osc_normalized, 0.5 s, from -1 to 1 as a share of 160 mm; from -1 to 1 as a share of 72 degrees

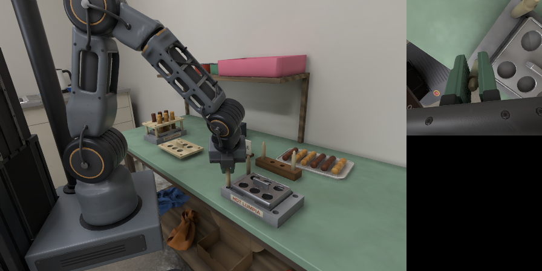R 392 -7 848, 16 43 -89, 94 -35 0, 13. Base. Camera 189 -555 1155, 23 91 -34, 96 -26 -7

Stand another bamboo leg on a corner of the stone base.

[-0.002, 0.002, -0.075, -0.014, 0.008, 0.001, 1.00, 0.000, 0.000, 0.000]
